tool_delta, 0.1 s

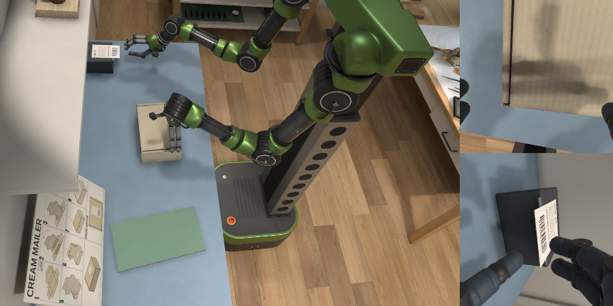R -235 1224 1250, -93 34 -14, -34 -94 -4, 25, tips 0 -21 146, 12 21 147, -12 21 147. L -18 1188 807, 1 100 -7, -20 7 98, 125, tips 0 71 146, 12 -70 147, -12 -71 147. Base. Camera 1313, 14 84 53, 99 -17 0

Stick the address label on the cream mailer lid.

R500493516500500499501t500500500i500500500m500500500 L500500500500500500500t500500500i500500500m500500500
